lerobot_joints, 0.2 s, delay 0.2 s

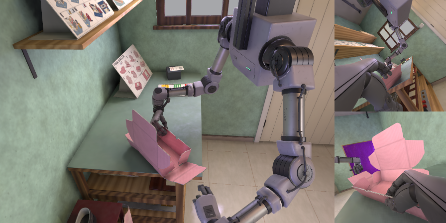R joints 7 9 84 78 -83 -30, 416 -100 856, -40 70 -59, 77 61 21, 0, tips 15 40 124, 21 53 125, 5 54 125, -11 54 122, -29 51 109. L joints 7 39 63 115 -104 -107, 344 348 863, 0 -67 -74, 0 74 -67, 75, tips 15 -2 125, 25 -92 125, 5 -92 125, -11 -40 66, -27 -37 59. Torso joints 532. Base. Camera 553 811 1653, -13 -80 -58, -98 19 -4
{"right_j1.pos": 6.8, "right_j2.pos": 8.8, "right_j3.pos": 84.2, "right_j4.pos": 78.3, "right_j5.pos": -82.9, "right_j6.pos": -30.1, "right_grip.pos": 0, "right_thumb_x.pos": 15.1, "right_thumb_y.pos": 39.9, "right_thumb_z.pos": 123.7, "right_index_x.pos": 20.9, "right_index_y.pos": 52.7, "right_index_z.pos": 125.0, "right_middle_x.pos": 5.0, "right_middle_y.pos": 53.9, "right_middle_z.pos": 124.7, "right_ring_x.pos": -11.4, "right_ring_y.pos": 53.9, "right_ring_z.pos": 121.8, "right_little_x.pos": -28.9, "right_little_y.pos": 51.0, "right_little_z.pos": 109.4, "left_j1.pos": 6.8, "left_j2.pos": 39.1, "left_j3.pos": 63.5, "left_j4.pos": 115.1, "left_j5.pos": -103.6, "left_j6.pos": -107.3, "left_grip.pos": 78, "left_thumb_x.pos": 14.6, "left_thumb_y.pos": -2.1, "left_thumb_z.pos": 124.8, "left_index_x.pos": 24.6, "left_index_y.pos": -91.9, "left_index_z.pos": 125.2, "left_middle_x.pos": 5.0, "left_middle_y.pos": -91.9, "left_middle_z.pos": 125.3, "left_ring_x.pos": -11.3, "left_ring_y.pos": -39.9, "left_ring_z.pos": 66.2, "left_little_x.pos": -27.0, "left_little_y.pos": -37.4, "left_little_z.pos": 59.3, "t1.pos": 532.0, "forward.pos": 0.0, "left.pos": 0.0, "turn_left.pos": 0.0}

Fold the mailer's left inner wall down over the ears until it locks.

{"right_j1.pos": 14.0, "right_j2.pos": 3.8, "right_j3.pos": 80.1, "right_j4.pos": 63.6, "right_j5.pos": -91.4, "right_j6.pos": -12.5, "right_grip.pos": 0, "right_thumb_x.pos": 18.2, "right_thumb_y.pos": 66.3, "right_thumb_z.pos": 111.2, "right_index_x.pos": 20.0, "right_index_y.pos": 38.3, "right_index_z.pos": 118.3, "right_middle_x.pos": 5.0, "right_middle_y.pos": 47.1, "right_middle_z.pos": 121.0, "right_ring_x.pos": -11.4, "right_ring_y.pos": 50.0, "right_ring_z.pos": 120.7, "right_little_x.pos": -29.9, "right_little_y.pos": 49.8, "right_little_z.pos": 109.2, "left_j1.pos": 6.8, "left_j2.pos": 39.1, "left_j3.pos": 63.5, "left_j4.pos": 115.1, "left_j5.pos": -103.6, "left_j6.pos": -107.2, "left_grip.pos": 78, "left_thumb_x.pos": 14.6, "left_thumb_y.pos": -2.2, "left_thumb_z.pos": 124.8, "left_index_x.pos": 24.4, "left_index_y.pos": -92.2, "left_index_z.pos": 125.3, "left_middle_x.pos": 5.0, "left_middle_y.pos": -91.7, "left_middle_z.pos": 125.3, "left_ring_x.pos": -11.4, "left_ring_y.pos": -40.0, "left_ring_z.pos": 65.7, "left_little_x.pos": -27.1, "left_little_y.pos": -37.3, "left_little_z.pos": 59.4, "t1.pos": 531.9, "forward.pos": 0.0, "left.pos": -0.1, "turn_left.pos": 0.0}
